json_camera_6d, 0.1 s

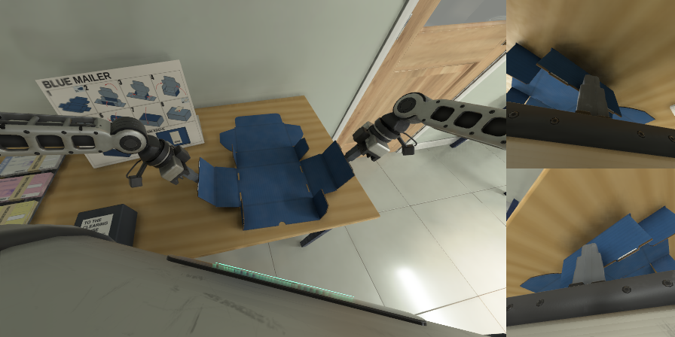R 298 -26 552, -39 56 73, -26 70 -67, 0. L -175 28 516, 39 47 79, -51 -61 61, 0. Base. Head 12 56. Camera 536, 0 -56 -83
{"right": {"position": [0.298, -0.026, 0.552], "rotation": [0.883, 0.451, 0.132, -0.256, 0.697, -0.669], "gripper": 0.000}, "left": {"position": [-0.175, 0.028, 0.516], "rotation": [-0.765, 0.644, 0.002, -0.508, -0.606, 0.612], "gripper": 0.000}, "base": [0.000, 0.000, 0.000], "head": [0.208, 0.979]}

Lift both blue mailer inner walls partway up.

{"right": {"position": [0.266, -0.037, 0.529], "rotation": [0.892, 0.438, 0.113, -0.261, 0.701, -0.664], "gripper": 0.000}, "left": {"position": [-0.142, 0.010, 0.498], "rotation": [-0.775, 0.632, -0.015, -0.513, -0.614, 0.601], "gripper": 0.000}, "base": [0.000, 0.000, 0.000], "head": [0.208, 0.978]}
